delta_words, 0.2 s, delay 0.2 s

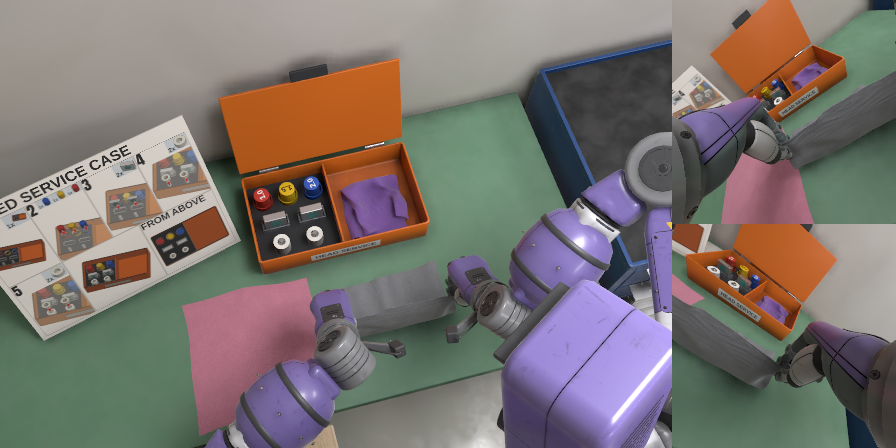R 185 1176 393, 0 100 0, -25 0 97, 0, tips 16 42 124, 24 50 126, 7 47 126, -10 43 56. L -23 1177 341, 0 100 0, 24 0 -97, 0, tips 15 -40 125, 23 -49 125, 3 -47 126, -13 -47 122. Base. Camera 1300, -2 91 41, 100 3 0

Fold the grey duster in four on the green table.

R left 1 down 3 away 4 tipaway 0t501516493i497490496m498493495r500500500 L left 2 down 3 away 3 tipaway 0t502482493i497511496m502505498r500500500 B500500500
